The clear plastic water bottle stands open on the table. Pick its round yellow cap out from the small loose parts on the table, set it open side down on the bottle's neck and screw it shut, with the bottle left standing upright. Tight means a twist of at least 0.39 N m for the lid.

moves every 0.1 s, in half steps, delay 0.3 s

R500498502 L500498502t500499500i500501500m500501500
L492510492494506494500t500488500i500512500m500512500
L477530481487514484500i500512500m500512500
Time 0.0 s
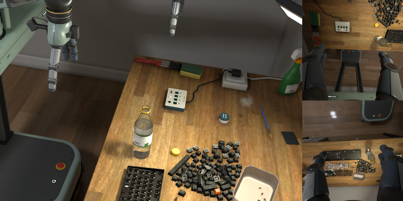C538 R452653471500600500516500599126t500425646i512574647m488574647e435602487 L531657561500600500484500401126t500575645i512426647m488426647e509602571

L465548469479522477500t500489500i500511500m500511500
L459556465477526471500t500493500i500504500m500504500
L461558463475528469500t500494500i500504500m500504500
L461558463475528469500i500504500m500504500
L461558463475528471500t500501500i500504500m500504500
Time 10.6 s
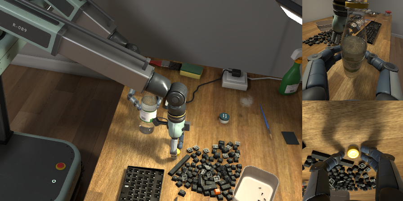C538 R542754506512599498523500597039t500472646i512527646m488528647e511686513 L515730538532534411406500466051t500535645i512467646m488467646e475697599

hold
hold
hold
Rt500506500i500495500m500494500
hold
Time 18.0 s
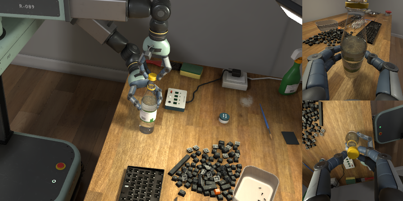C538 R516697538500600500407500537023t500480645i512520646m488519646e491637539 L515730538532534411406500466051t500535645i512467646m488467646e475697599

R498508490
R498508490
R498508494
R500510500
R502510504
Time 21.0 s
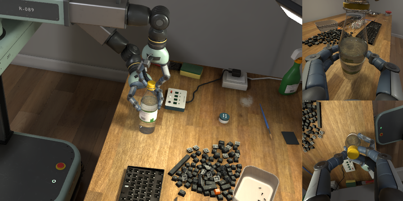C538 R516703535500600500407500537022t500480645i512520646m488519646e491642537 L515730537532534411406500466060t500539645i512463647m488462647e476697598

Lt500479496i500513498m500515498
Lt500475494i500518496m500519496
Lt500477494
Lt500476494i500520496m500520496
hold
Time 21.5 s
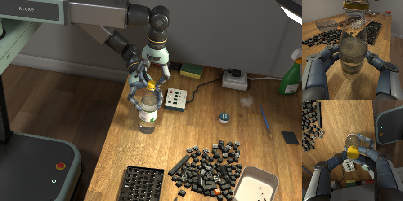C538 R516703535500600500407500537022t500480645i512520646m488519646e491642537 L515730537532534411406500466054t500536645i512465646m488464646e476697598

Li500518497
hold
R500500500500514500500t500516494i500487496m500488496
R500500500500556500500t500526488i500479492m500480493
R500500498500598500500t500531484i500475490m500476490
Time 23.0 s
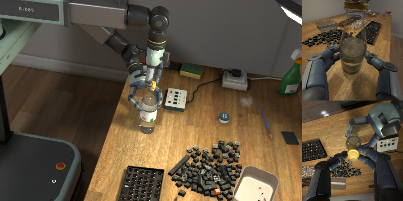C538 R516704535500600500550500587021t500481645i512519646m488519646e491642537 L515730536532534411406500466051t500534645i512467646m488465646e476697598

R498500502498640502500
R498500502498640502500
R498500502500640502500
R498500502500638500500
R498500502500638500500
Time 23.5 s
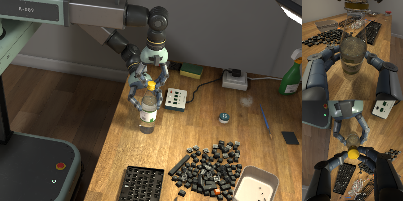C538 R515704535500600500600500510021t500481645i512519646m488519646e490642537 L515730536532534411406500466051t500534645i512467646m488466646e476697598

R500500504498638500500
R500500504498640500500
R500500504500634500500
R500500502500612500500
R500498500500588500500
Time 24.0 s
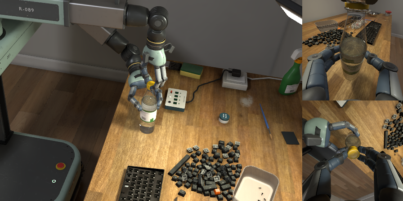C538 R515704536500600500550500413021t500481645i512519646m488519646e490643538 L515730537532534411406500466051t500535645i512467646m488466646e476697598

R500498500500570500500
R500498500500562500500
R502498502500554500500
R502498502500548500500
R500498502500538500500
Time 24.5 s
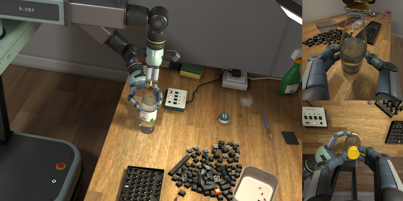C538 R515704536500600500489500401021t500481644i512519646m488519646e490643538 L515730537532534411406501467051t500534645i512467646m488465646e476697598

R500498500500532500500
R500498500500522500500
R500498500500516500500
R500498500500500500500 L500498500500500500500
hold
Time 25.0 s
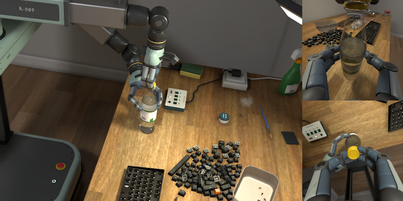C538 R516704536500600500460500409021t500481644i512519646m488519646e491643538 L515730537531534411405500468051t500534645i512467647m488465646e476697598

hold
hold
hold
Rt500527486i500477491m500478491 Lt500480495i500516496m500517497
Rt500513495i500489497m500490497 Lt500491499i500507499m500508499
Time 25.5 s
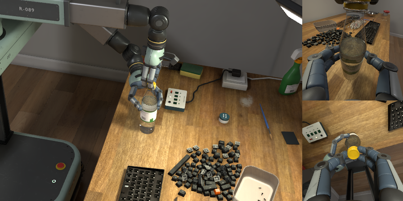C538 R516704536500600499460499409020t500481644i512519646m488519646e491643538 L515730537530534411405501469051t500534645i512466647m488465647e477697598

Rt500499500i500501500m500501500 Lt500501500i500499500m500499500
Rt500497500i500502500m500502500 Lt500503500i500498500m500498500
Rt500496500i500504500m500504500 Lt500504500i500496500m500496500
Rt500491500i500510500m500510500 Lt500512500i500488500m500488500
Rt500489500i500511500 Lt500513500i500487499m500487499
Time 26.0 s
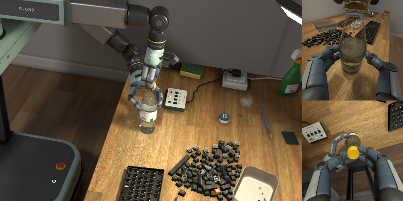C538 R516704536500600499459499409024t500479645i512520646m488520646e491643538 L515730537530534411405501468055t500536645i512465647m488463647e477697598

Rt500492500i500507500 Lt500508500i500491499m500493499
Rt500497500 Li500497500m500499500
Li500501500m500502500
hold
R498484500 L496494510
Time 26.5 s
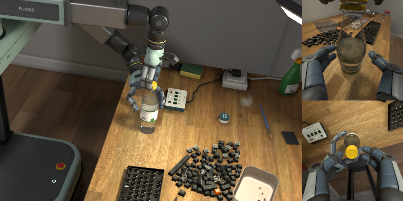C538 R516704536500600500458499409046t500467645i512531646m488530646e491643538 L515730536531534411405500468080t500549645i512452646m488451646e476697598

R498466500 L491490524
R490444500 L485484540
R480432503 L482480551
R462432503 L480476561
R444440506 L476474567
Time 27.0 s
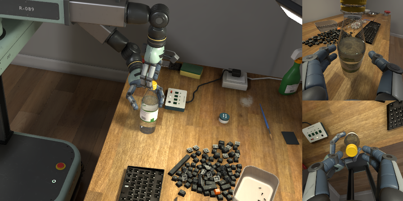C538 R515700536500600500458500409046t500468645i512531646m488531646e490639538 L514729540531534411405500468078t500548645i512453646m488453646e475696601

R434456506 L476472567
R432466506 L478474563
R450480504 L485482544
L493490524
R492496500
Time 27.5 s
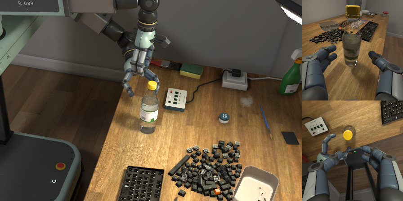C538 R504688537500600500458500409046t500468645i512531646m488531646e479630539 L509724554531534411405501467078t500548645i512453646m488453646e469691612

hold
hold
hold
hold
hold
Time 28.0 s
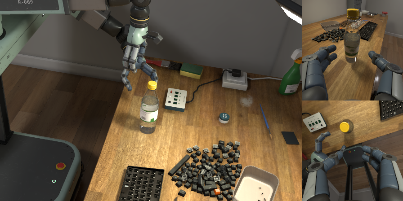C538 R501687537500600500458500409046t500468645i512531646m488531646e476629539 L508723557531534411405500468078t500548645i512453646m488453646e468690615

hold
hold
hold
hold
hold
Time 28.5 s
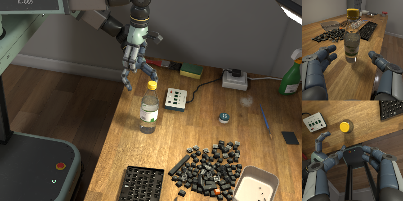C538 R501687537500600500458499409046t500468645i512531646m488531646e476629539 L508723557531534411405500468078t500548645i512453646m488453646e468690615

done
